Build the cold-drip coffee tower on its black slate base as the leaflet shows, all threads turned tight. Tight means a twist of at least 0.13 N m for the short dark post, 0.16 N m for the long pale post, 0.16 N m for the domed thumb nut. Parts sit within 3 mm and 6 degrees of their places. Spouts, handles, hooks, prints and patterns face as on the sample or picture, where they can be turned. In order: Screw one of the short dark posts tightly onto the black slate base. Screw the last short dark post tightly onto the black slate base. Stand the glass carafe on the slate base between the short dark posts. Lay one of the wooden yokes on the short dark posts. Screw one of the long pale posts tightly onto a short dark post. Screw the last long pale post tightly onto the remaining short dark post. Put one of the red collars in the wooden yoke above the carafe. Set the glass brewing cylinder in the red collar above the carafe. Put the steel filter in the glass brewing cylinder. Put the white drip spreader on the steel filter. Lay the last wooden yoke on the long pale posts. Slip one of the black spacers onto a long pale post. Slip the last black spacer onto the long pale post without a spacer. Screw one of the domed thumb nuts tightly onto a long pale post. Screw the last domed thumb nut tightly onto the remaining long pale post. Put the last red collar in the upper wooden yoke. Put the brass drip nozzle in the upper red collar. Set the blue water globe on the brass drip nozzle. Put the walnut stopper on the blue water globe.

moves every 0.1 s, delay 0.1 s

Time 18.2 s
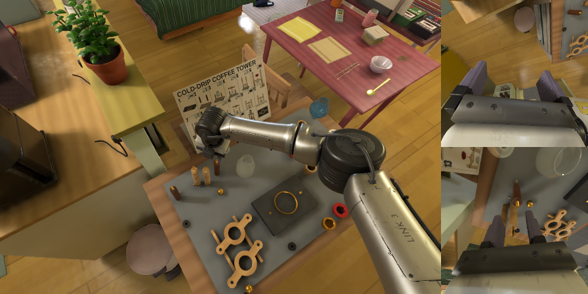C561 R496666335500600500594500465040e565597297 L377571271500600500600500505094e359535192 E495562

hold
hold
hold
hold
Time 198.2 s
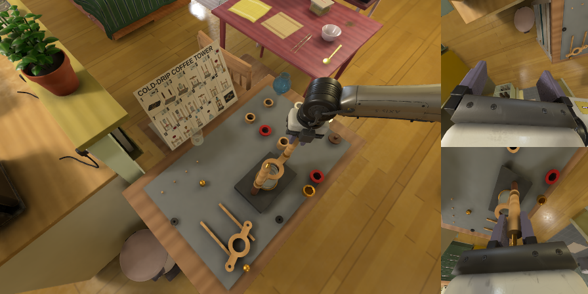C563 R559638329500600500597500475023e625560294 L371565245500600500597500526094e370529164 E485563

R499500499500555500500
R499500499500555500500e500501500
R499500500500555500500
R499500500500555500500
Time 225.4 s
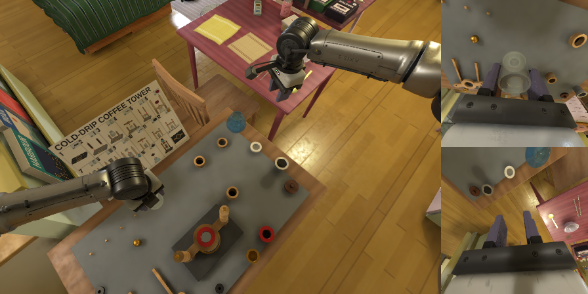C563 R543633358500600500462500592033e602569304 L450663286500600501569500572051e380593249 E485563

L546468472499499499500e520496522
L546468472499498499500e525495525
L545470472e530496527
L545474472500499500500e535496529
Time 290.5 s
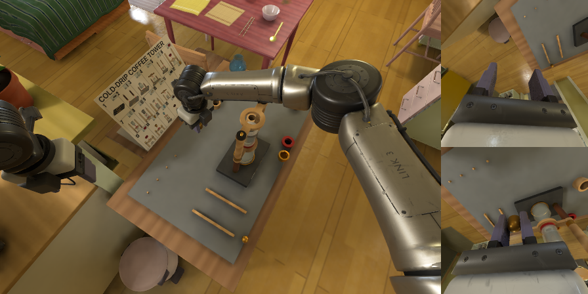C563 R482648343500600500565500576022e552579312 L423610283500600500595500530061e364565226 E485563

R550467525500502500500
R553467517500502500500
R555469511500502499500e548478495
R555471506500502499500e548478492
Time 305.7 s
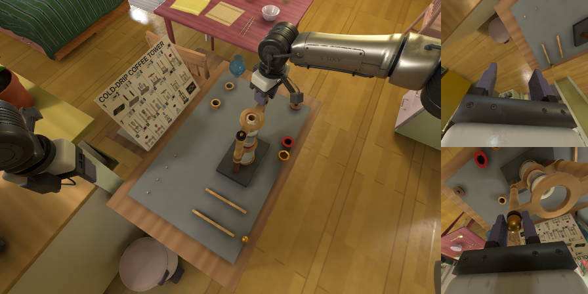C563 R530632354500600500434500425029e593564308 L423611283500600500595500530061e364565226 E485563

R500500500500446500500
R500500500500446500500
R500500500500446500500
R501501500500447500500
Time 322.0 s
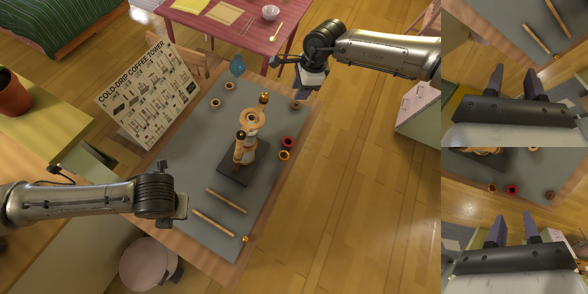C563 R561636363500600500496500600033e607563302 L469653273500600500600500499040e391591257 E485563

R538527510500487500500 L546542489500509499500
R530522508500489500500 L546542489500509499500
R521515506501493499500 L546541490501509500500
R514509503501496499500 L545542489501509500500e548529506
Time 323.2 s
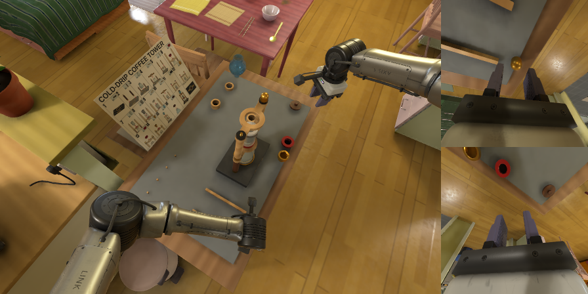C563 R580651369500600501472500596033e611572300 L519699262500600500594500466040e443624264 E485563

hold
hold
hold
L500505500
L500510500
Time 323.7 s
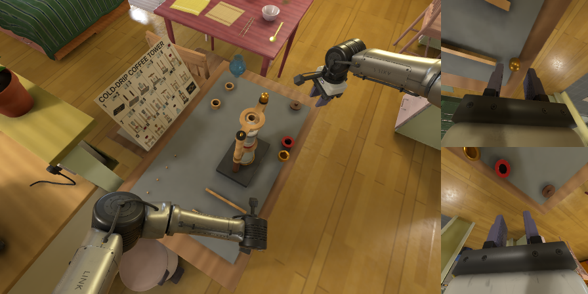C563 R580651369500600501472500596033e611572300 L519700261500600500594500466040e443625264 E485563

L500516499
L500519499
L500517499
L500511500
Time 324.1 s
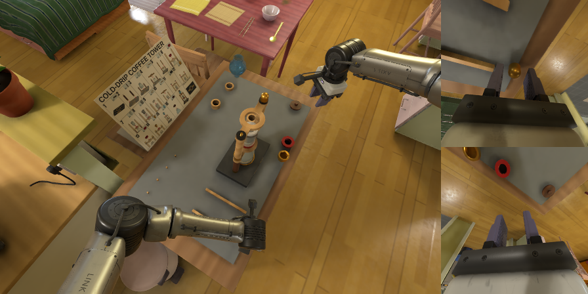C563 R580651369500600501472500596033e611572300 L520706261500600499594500466040e444628261 E485563

L500505501
hold
hold
L500500500500500500475
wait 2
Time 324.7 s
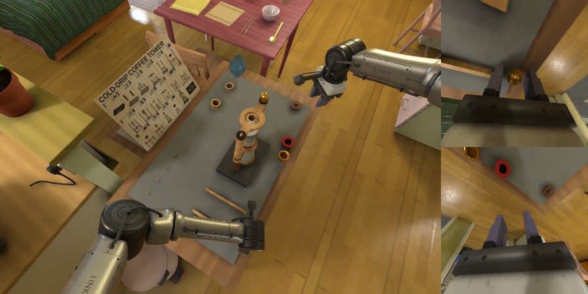C563 R580651369500600501472500596033e611572300 L520709261500600500594500466040e445629260 E485563

hold
hold
hold
hold
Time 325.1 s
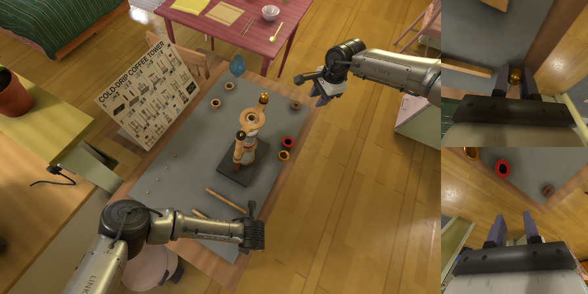C563 R580651369500600501472500596033e611572300 L520709261500600500594500466024e445629260 E485563

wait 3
L500494500
L500487500
L499476502500499500500e494488509
L497467504500496500500e491484512
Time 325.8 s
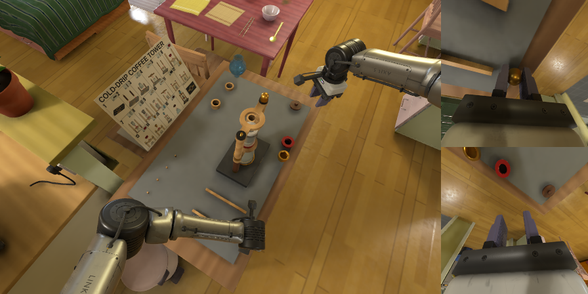C563 R580651369500600501472500596033e611572300 L520706261500600500594500466023e444628261 E485563

L492458511500488500500e484481512
L487452518500480500500e478480511
L482450525500473500500e474480509
L479452530500469500500e473482506
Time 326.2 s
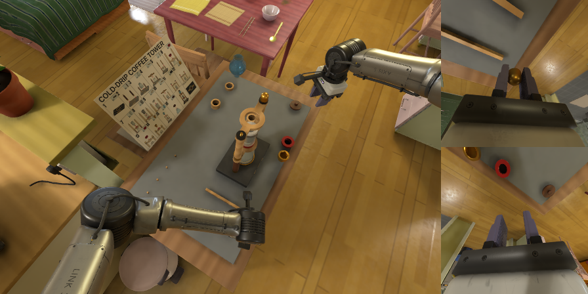C563 R580650369500600501472500596033e611572300 L516689266500600500598500482023e438620266 E485563

L478454533500465500500e475483504
L478454535500463500500e478483504
L482454536500462500500e483482505
L486454536500462500500
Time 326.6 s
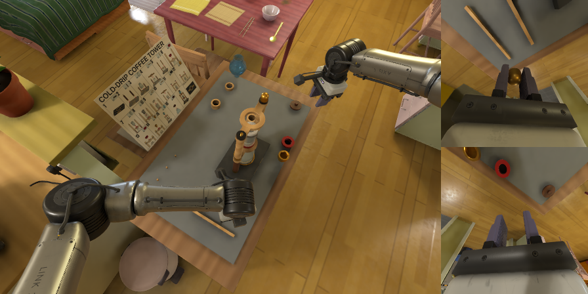C563 R580651369500600501472499596033e611572300 L507669279501600500595499531023e426613268 E485563

L492454537500462500500
L497454538500462501500
L503453539500462501500
L508454539501462500500e518476514
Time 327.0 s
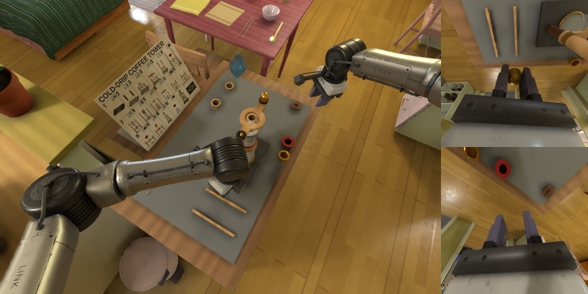C563 R580650369500600501472500596033e611572300 L503649295500600500563500578023e425605271 E485563

L512455539501462500500
L515457538501463500500
L515464535500466500500
L514473531500471500500
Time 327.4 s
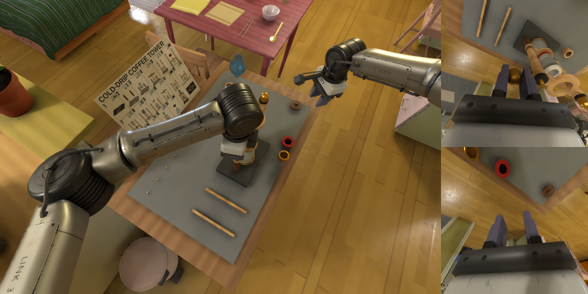C563 R580650369500600501472500596033e611572300 L507629312500600500512500599023e434596277 E485563

L510488524501477500500
L507501517501484500500
L504510509501491500500
L502512504501496500500
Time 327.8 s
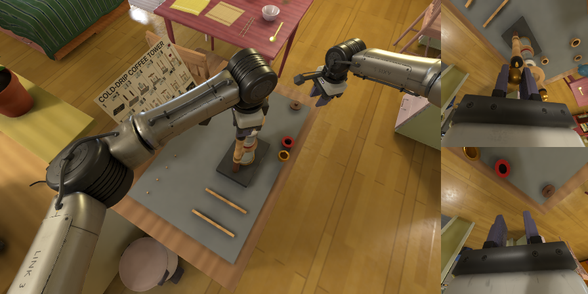C563 R580650369500600501472500596033e611572300 L511623322500600500476500597023e444591279 E485563

L501509501
hold
hold
hold
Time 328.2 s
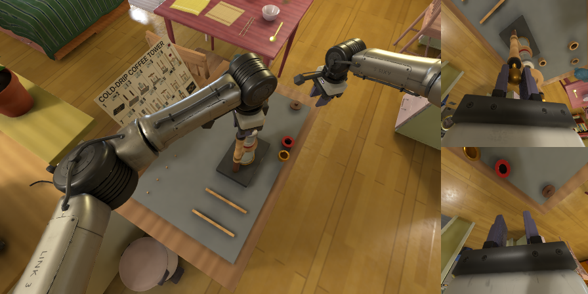C563 R580650369500600501472500596033e611572300 L512626323500600500473499596023e445593279 E485563

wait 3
L500503500
L500507500
L500509499
L499509499
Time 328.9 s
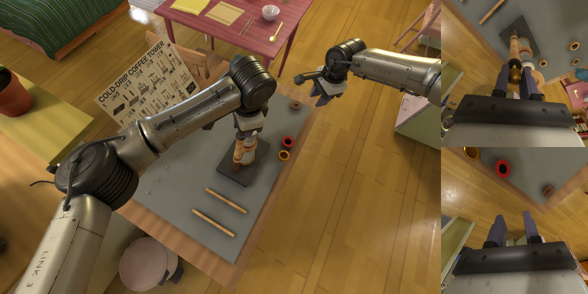C563 R580650369500600501472500596033e611572300 L512628323500600500473500596023e445594279 E485563

L499507500
L500506500
hold
hold
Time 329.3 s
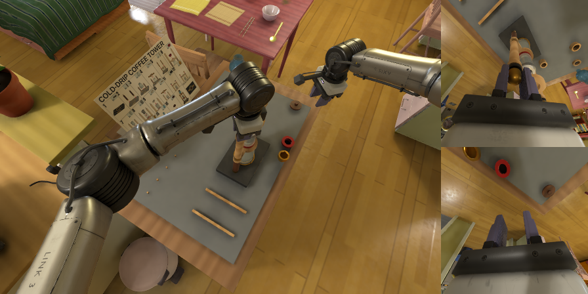C563 R580650369500600501472500596033e611572300 L512631323500600500473499596023e445595278 E485563

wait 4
L500500500500503500500
L500500500500522500500e498493502
L500501500500542500500
L500501500500551500500
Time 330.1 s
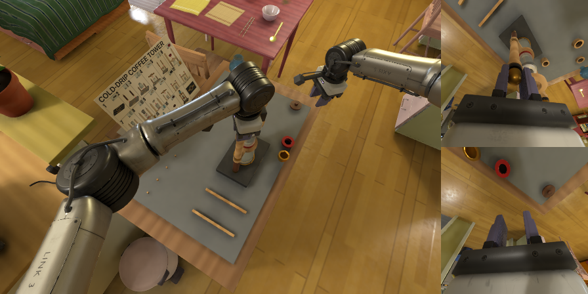C563 R580650369500600501472500596033e611572300 L512631323500600500486500599023e444594278 E485563

L500501499500553500500
L500501499499553500500e498491502
L500501500499553501500
L500501500500553500500
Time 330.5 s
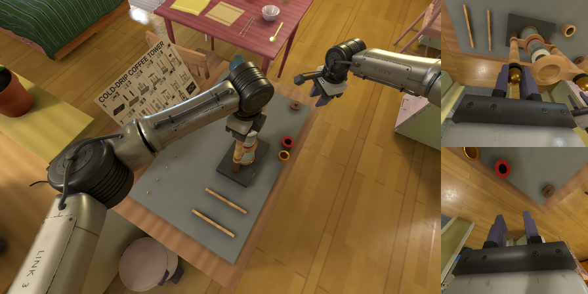C563 R580650369500600501472499596033e611572300 L512631323500600500558500581023e443591279 E485563

L500501499500553500500
L500501499500553500500
L500501499500553501500e499491502
L500501499500553501500
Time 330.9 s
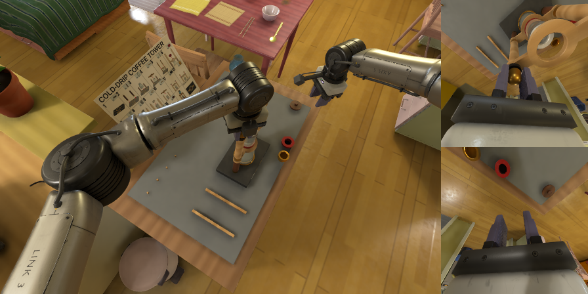C563 R580650369500600501472500596033e611572300 L512631323501600500599499516023e443589280 E485563

L500501500499553500500
L500501499499553500500
L500501499500553501500
L500501499500554501500e500493501
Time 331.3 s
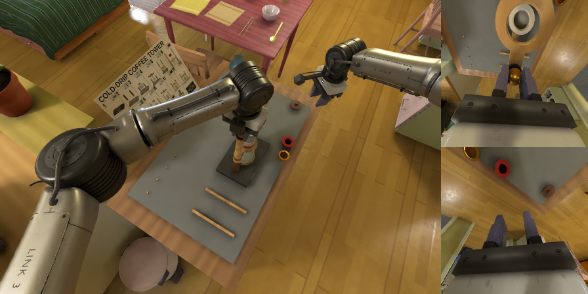C563 R580650369500600501472500596033e611572300 L512631323501600500581499442023e442586280 E485563

L499501500500554500500
L499501500500553500500
L500501499500553501500
L500501499500553501500e501494501
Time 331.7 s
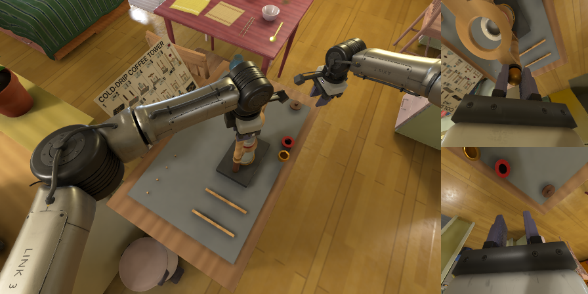C563 R580650369500600501472500596033e611572300 L512631323501600500516500401023e442584280 E485563

L499501500500553500500
L499501500500553500500
L500501499500553501500
L500501499500553501500
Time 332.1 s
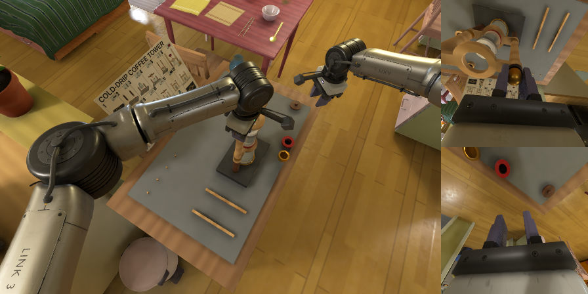C563 R580650369500600501472500596033e611572300 L512631323500600500442500419023e442582281 E485563

L499501500500553500500e500495501
L499501500499554500500
L500501500500554501500
L500501499500553501500
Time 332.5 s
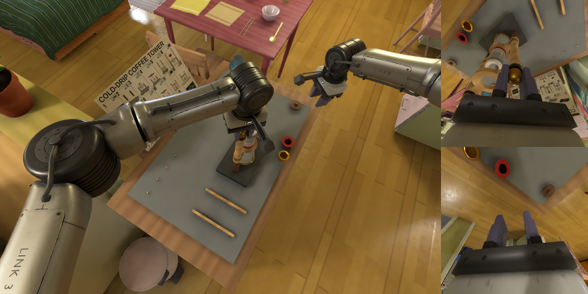C563 R580650369500600501472500596033e611572300 L512631323500600500401500484023e442581281 E485563

L500501500500553501500e500496500
L499501500500553500500
L499501500500550500510
L500501500500532501506
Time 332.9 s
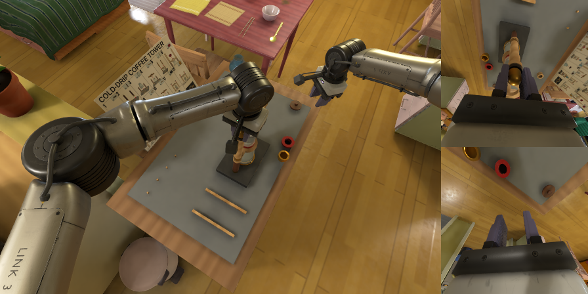C563 R580650369500600501472500596033e611572300 L512631323500600500419500558023e442579281 E485563

hold
hold
hold
hold
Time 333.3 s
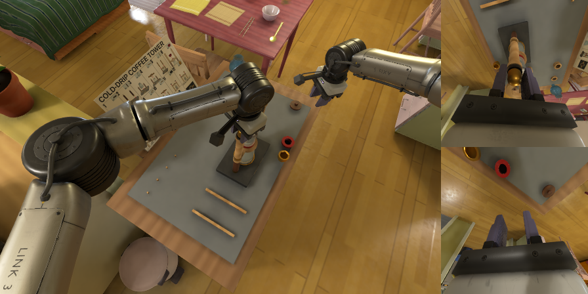C563 R580650369500600501472500596033e611572300 L512632323500600500438500579029e442579281 E485563

L500499500500496500500
L500499500500478499500
L500500500500458499500e499500500
L500500500500448500500
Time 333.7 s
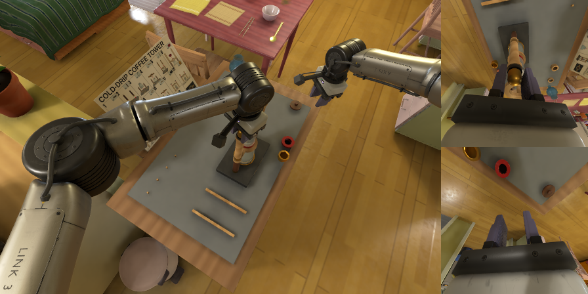C563 R580650369500600501472500596033e611572300 L512631323500600500428500570029e442580281 E485563

L500500500500447500500
L500500500500447500500
L500500500500446500500e500500500
L500500500500446500500
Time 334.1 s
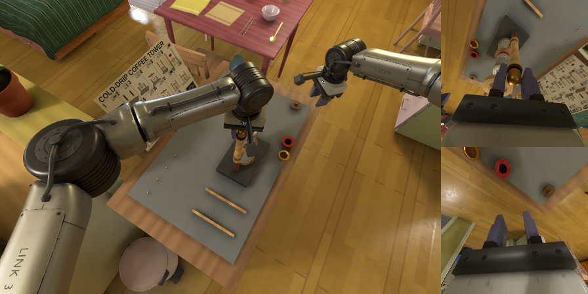C563 R580650369500600501472500596033e611572300 L512632323500600500400500500029e442581281 E485563

L500500500500446500500
L500500500500446500500
L500500500500446500500
L500500500500447500500e501502500
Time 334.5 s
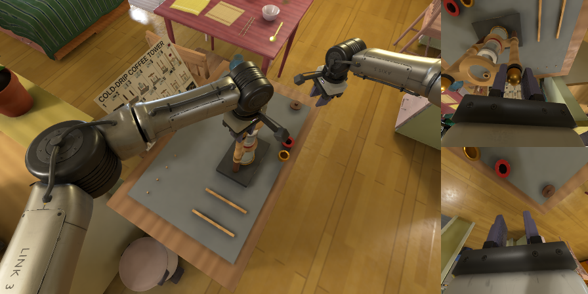C563 R580650369500600501472500596033e611572300 L512631323500600500430500428029e442582281 E485563

L500500500500447500500
L500500500500446500500
L500501499500446500500
L500500500500446500500e501503500
